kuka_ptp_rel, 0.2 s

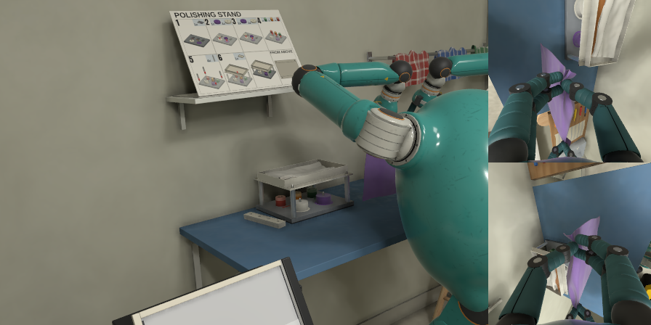R joints 147 105 -100 144 92 -78 -112, 398 -268 280, 48 0 -87, -87 -1 -48, 0, tips 0 5 143, 12 16 146, -12 12 145. L joints 130 30 -70 112 -94 99 110, 395 -76 280, 48 0 -88, 88 -1 48, 0, tips 0 -4 143, 12 -18 146, -12 -17 146. Torso joints 426. Base. Camera -725 1092 558, 84 -50 -21, -52 -85 -7

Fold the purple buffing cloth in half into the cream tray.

R: PTP_REL {A1 13.94, A2 -3.93, A3 -14.17, A4 -0.05, A5 -1.19, A6 2.66, A7 3.54}
L: PTP_REL {A1 2.22, A2 3.31, A3 -1.74, A4 2.62, A5 1.02, A6 -1.72, A7 0.17}
